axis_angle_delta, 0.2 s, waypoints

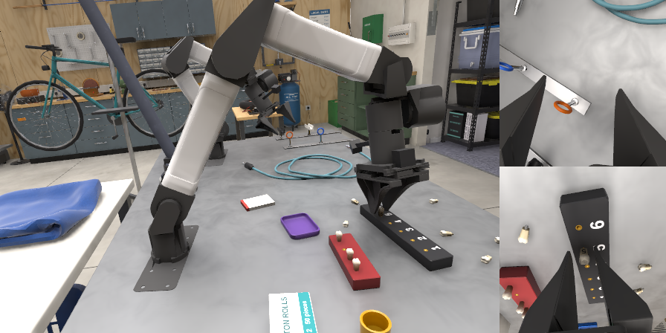R 459 -239 38, 7 -22 -97, 96 28 1, 24. L 318 302 95, 53 -22 -82, -81 -42 -41, 75. Camera 257 -786 326, -7 94 -32, 100 4 -9

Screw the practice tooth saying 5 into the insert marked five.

right position: 0.0 -0.1 0.3; rotation: -0.02 -0.04 1.00 21.8
left rotation: 0.04 -0.08 -1.00 0.1
